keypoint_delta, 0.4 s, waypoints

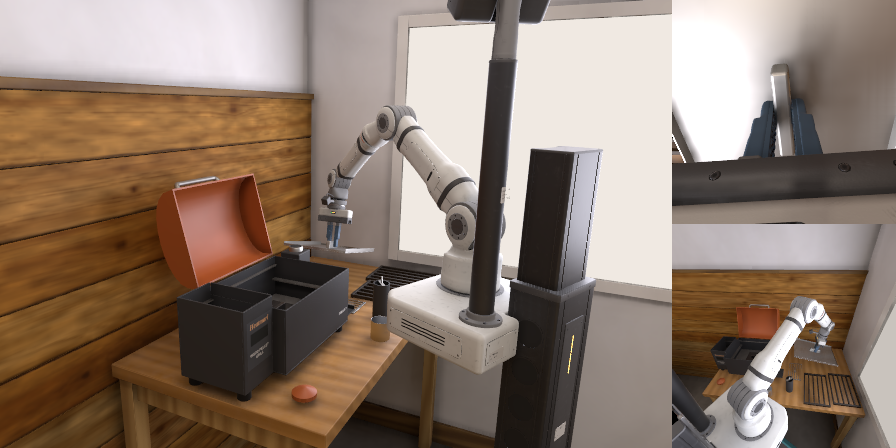R -5 472 1677, -10 97 -23, -93 -1 36, 14. Base. Camera 631, 0 23 97, 100 -2 0

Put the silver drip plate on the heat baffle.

R479436373486496491511497480 B500500500
